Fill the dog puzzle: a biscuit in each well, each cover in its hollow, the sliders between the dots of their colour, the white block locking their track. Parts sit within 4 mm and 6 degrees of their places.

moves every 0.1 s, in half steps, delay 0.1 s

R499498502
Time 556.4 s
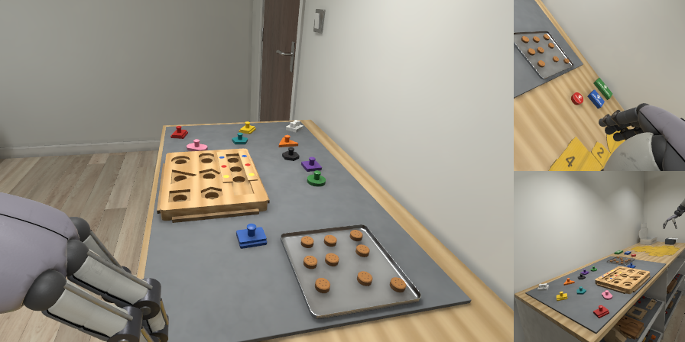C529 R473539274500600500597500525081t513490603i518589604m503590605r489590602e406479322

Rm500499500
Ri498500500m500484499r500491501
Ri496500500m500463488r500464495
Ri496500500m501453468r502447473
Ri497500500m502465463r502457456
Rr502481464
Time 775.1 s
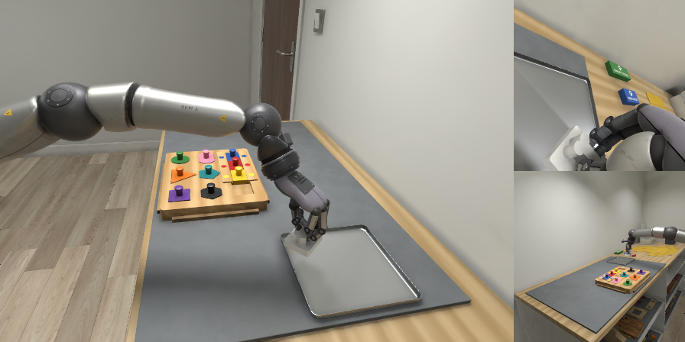C529 R522585355500600500582500442009t513528605i520549605m505549606r491535550e426538366

hold
hold
hold
hold
R490492511502494501500
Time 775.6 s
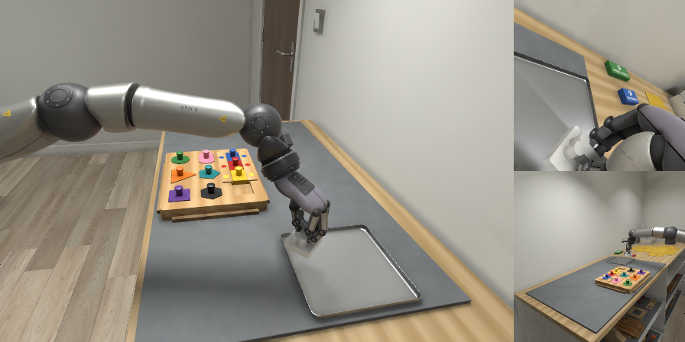C529 R522586355500600500582500442008t512528605i520549605m505549606r491535550e426538365

R482490528504488499500
R470488553506476500500
R457492572508468501500
R448496592510462501500
R443498601510462501500
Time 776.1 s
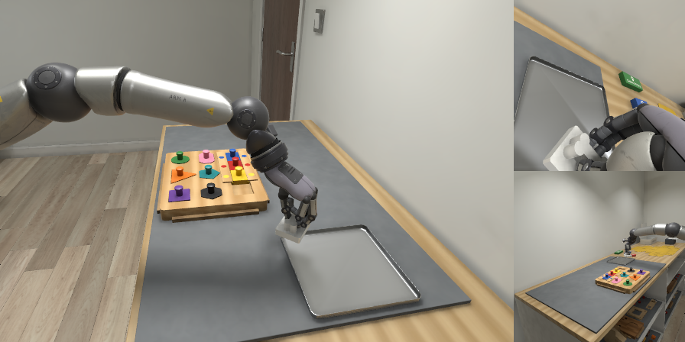C529 R517584365499600504589502455008t512528605i520549605m505549606r491535550e421532370

R441498607509460503500
R441496609511460504500
R441498609511460506500
R441496607511460506500
R441498607511460506500
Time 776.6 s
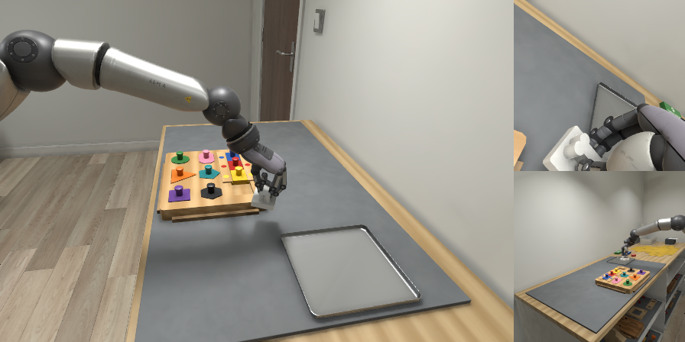C529 R504584389495599511599507485008t512528605i520549605m505549606r491535550e412521374

R443500603511460506500
R452512587509462505500
R464524564506468506500
R480532535504478506500
R491530516503488503500
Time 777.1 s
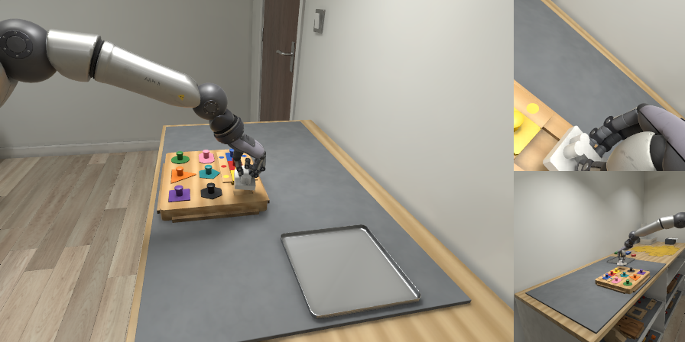C529 R493587409487598515598511514008t512528605i520549605m505549606r491535550e409518374

R497518503502494501500
R497508501502498501500
R498500499
hold
Rt501506498m500497498
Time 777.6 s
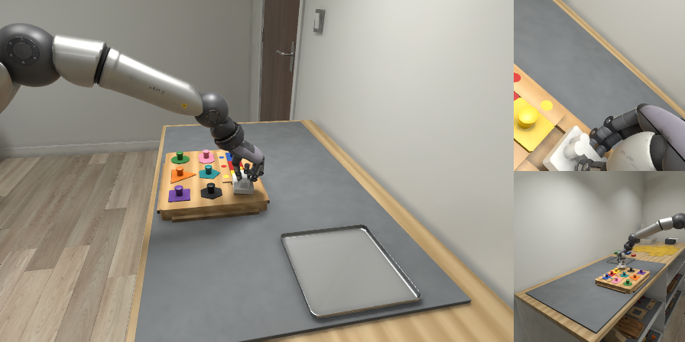C529 R493591410485598515598512518008t512528605i520549605m505549606r491535550e411519373

R497498501
R493500515499494497500
R491502527495490496500
R492506525
R496508513
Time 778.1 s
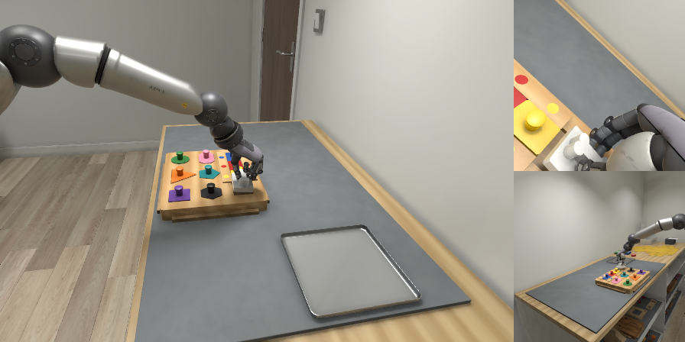C529 R492591413486598513597511521008t513528604i520549605m505549605r491535550e411519373

R497508501
R499506497
R502504494
R504502493499498497500
R503502497493498489500
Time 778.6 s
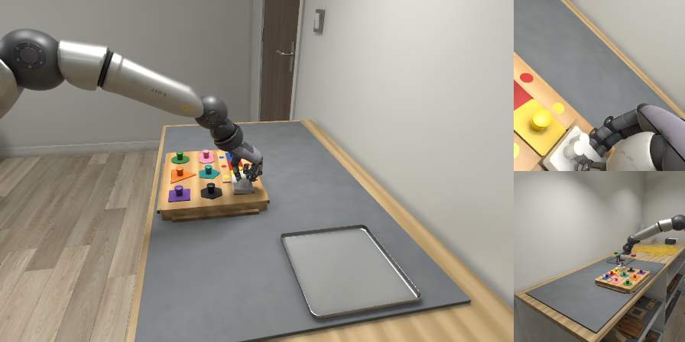C529 R492593413486598513597511521008t513528604i520549605m505549605r491535550e411521374

R496504501485500482500
R490508505480500479500
R489512507480500479500t501505499m500498500
R491514508484500484500
R492514506491500489500r500500501
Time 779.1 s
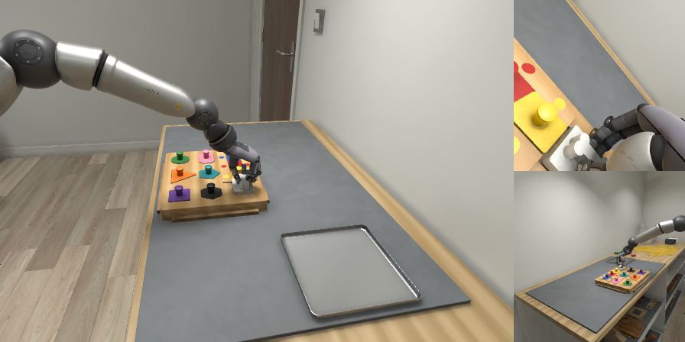C529 R492595414499600501598501522009t513527604i520548605m505549606r491535550e406522381

R494510504496500494500i499498500
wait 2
Rt501506499i500496499m500498499
Rt501506498
Rt500505499i500497499
R496500499t500502500i499499500m500499500
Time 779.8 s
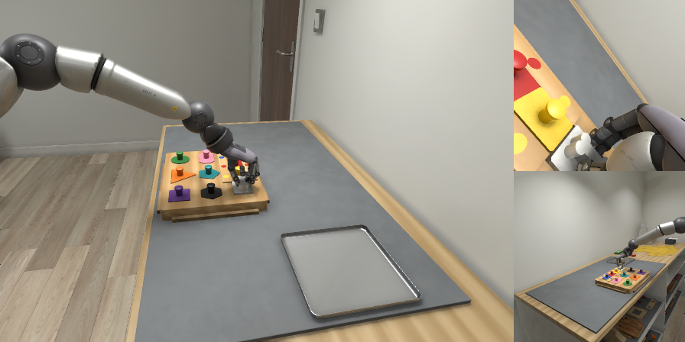C529 R492597414503600498598498521009t513527605i520549606m506549606r491535551e403524384

R496498499t500499500i499501500m500501500
Rt500498500i499502500m500502500
R498496499t500496500i500504500m500504500
R498488499t500495500i500505500m500505500
R498478499t500489500i500513500m500512500r500499502
R497462501t500482499i500518499m500519499r500499503
R493448502t500476500i500524499m500523500r500499504
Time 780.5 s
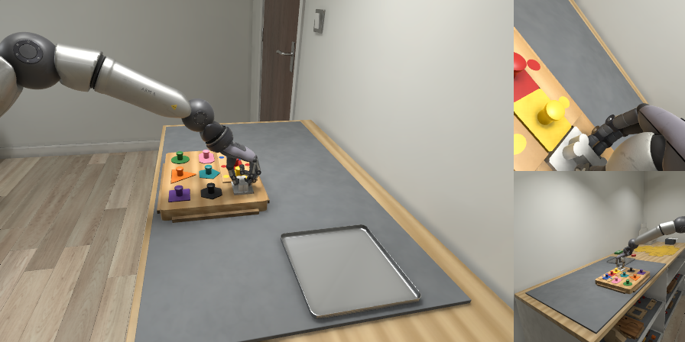C529 R491595414502600498598498521022t513521605i520556606m506556606r491535551e403523384

R473426510t500476499i500525499m500526500
R449412519t500482498i500519498m500520499r500500502
R425406530502500501500t500490498
R410414538m499504499
R402422541503500503500
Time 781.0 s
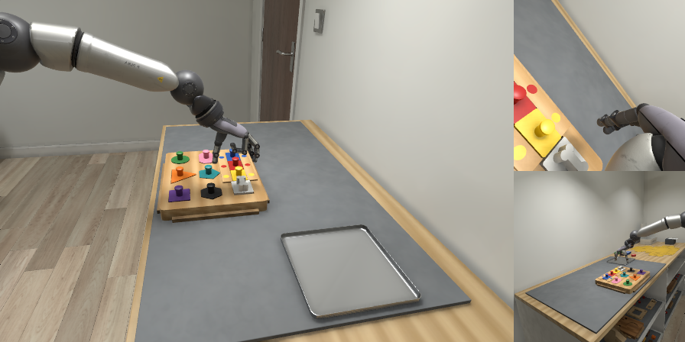C529 R484580417502600498598498521081t512491603i520587605m506589605r492534555e394515384

R405430540
R420444532
R441458525501500503500e449492508
R466476514e470498507
Re488502504
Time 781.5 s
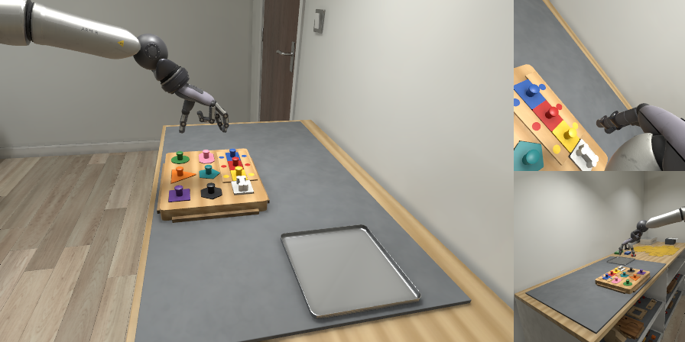C529 R465566425501600500598499521081t512490603i520586605m505590605r491534555e377508385

hold
hold
hold
hold
hold
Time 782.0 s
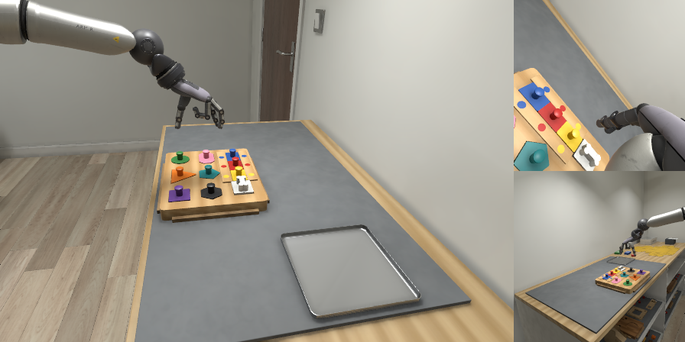C529 R464564426500600500598500521081t512490603i520586605m505590605r491534555e376509385

hold
hold
hold
hold
hold
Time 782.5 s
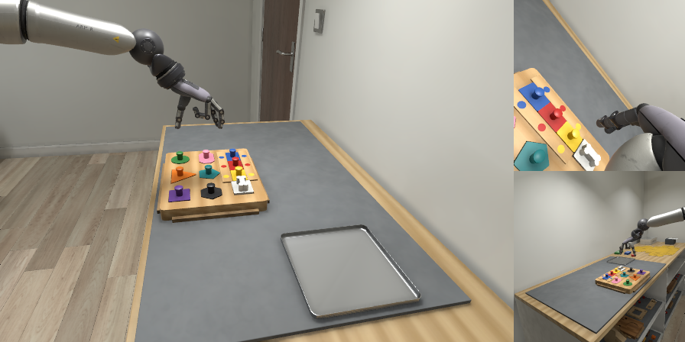C529 R464564426500600500598500521081t512490603i520586605m505590605r491534555e376508385

done
